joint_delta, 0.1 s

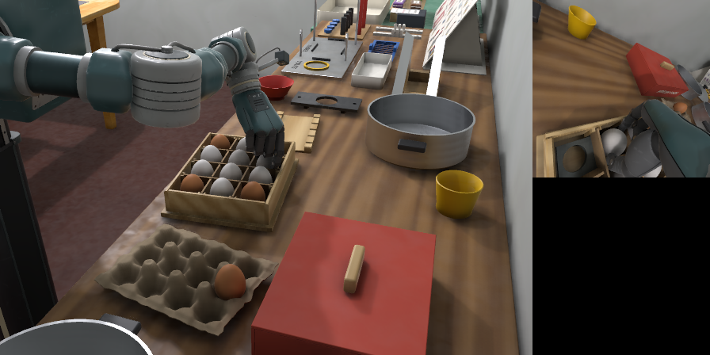R joints 86 -7 -97 90 -118 110 -45, 458 158 59, -3 1 -100, 76 -65 -2, 23, tips 17 20 124, 16 72 125, 7 45 63, -10 43 56, -22 42 51. Torso joints 662. Base. Camera 751 -740 566, -27 82 -50, 95 31 0

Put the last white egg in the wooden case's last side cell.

R522508515523512505480503t498498500i500503500m500500500r500500500l500500500 B500500500
